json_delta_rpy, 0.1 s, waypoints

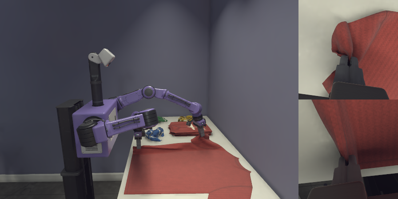R 260 162 855, 0 0 -100, 4 -100 0, 4. L 711 227 906, 27 9 -96, 33 -94 0, 4. Base. Camera 371 -1097 1456, -2 98 -21, 100 1 -3

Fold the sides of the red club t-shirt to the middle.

{"right": {"position": {"x": -1.1, "y": -30.9, "z": 14.9}, "rotation": {"roll": -0.4, "pitch": 0.1, "yaw": -1.9}, "grip": 0.00}, "left": {"position": {"x": -1.6, "y": -79.2, "z": 32.0}, "rotation": {"roll": 0.7, "pitch": -2.4, "yaw": -13.9}, "grip": 0.01}}
